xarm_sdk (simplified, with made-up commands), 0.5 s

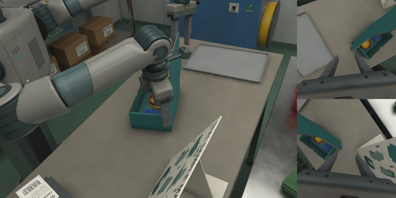R 711 -211 1036, -1 19 -98, 47 -87 -17, 75. L 711 210 1036, -1 -19 -98, -54 -82 17, 66. Base. Camera 859 -786 1580, -24 73 -64, 97 23 -10
right.set_servo_cartesian([710.6, -211.3, 1036.0, -170.1, -4.3, 27.4])
right.set_gripper_position(500)
left.set_servo_cartesian([710.5, 209.7, 1035.9, 170.2, -5.3, -32.4])
left.set_gripper_position(439)
base.move(0.0, 0.0, 0.0)

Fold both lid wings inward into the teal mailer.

right.set_servo_cartesian([714.3, -147.0, 1035.5, -169.6, -4.3, 27.5])
right.set_gripper_position(300)
left.set_servo_cartesian([713.9, 145.1, 1035.9, 170.2, -5.3, -32.5])
left.set_gripper_position(224)
base.move(-0.1, 0.0, 0.0)
